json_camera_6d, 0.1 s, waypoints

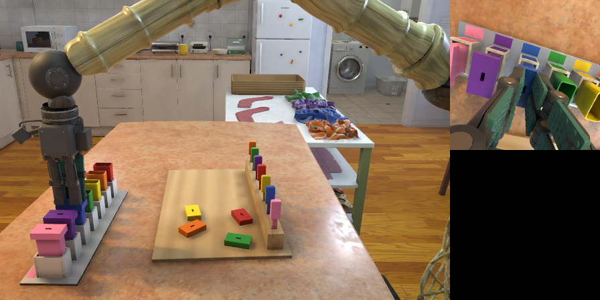R -304 85 767, -2 94 34, 0 -34 94, 13. Base. Camera 454, 1 -94 -34
{"arm": {"position": [-0.304, 0.085, 0.767], "rotation": [-1.000, -0.023, -0.005, 0.003, -0.336, 0.942], "gripper": 0.013}, "base": [0.000, 0.000, 0.000]}

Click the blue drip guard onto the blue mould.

{"arm": {"position": [-0.304, 0.114, 0.779], "rotation": [-1.000, -0.001, 0.003, 0.004, -0.335, 0.942], "gripper": 0.013}, "base": [0.000, 0.000, 0.000]}
